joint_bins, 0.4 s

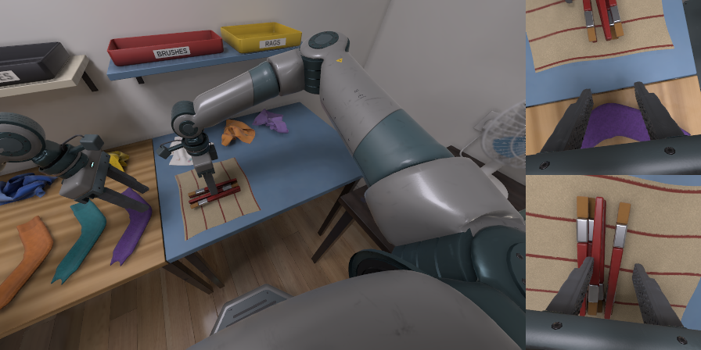R joints 101 16 -109 104 96 -73 -5, 547 -8 35, 0 -1 -100, 100 1 0, 55. L joints 85 53 -80 120 98 -78 -24, 519 184 100, 0 -34 -94, -100 0 0, 59. Torso joints 588. Base. Head -23 49. Camera 127 -28 530, 60 -25 -76, -38 -92 0

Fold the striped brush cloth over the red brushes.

132 128 126 136 130 130 136 151 128 128 128 128 128 128 128 117 128 128 128 128 128 128
